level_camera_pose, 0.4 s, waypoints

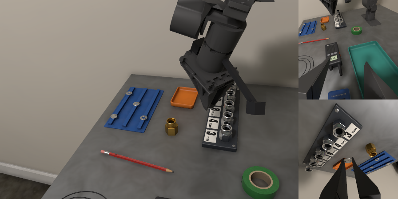R 104 344 458, -21 92 34, -84 1 -54, 17. L 2 320 90, 42 41 81, 78 30 -55, 75. Camera 427, -5 57 82, 100 9 0
R526586365479592534416501446017 L501580272542541581578530445075

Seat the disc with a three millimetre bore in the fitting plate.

R533590355477592531423502437015
